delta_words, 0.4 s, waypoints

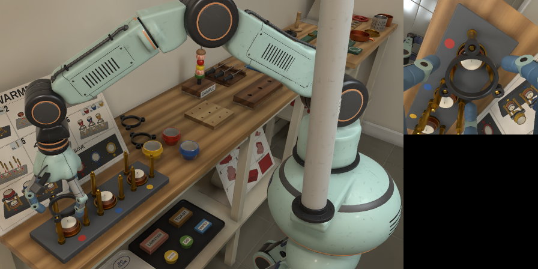R -271 632 651, 1 100 0, -81 1 58, 81, tips 0 -49 147, 42 25 146, -41 24 146. Base. Camera 737, 3 55 83, 100 -6 0

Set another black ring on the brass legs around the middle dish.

R right 17 up 34 away 54 open 1t500499500i500500500m499501500 B500500500
